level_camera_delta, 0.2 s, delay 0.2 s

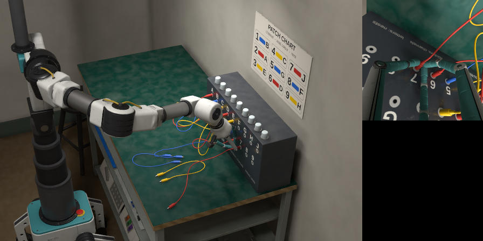R 213 1369 1682, 39 86 33, -44 -14 88, 4, tips 0 -12 198, 5 5 196, -3 6 198. Base. Camera 1489, 0 59 81, 100 0 0

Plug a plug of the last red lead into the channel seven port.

R509497503516500505525t500524490i473484485m526480484 B500500500
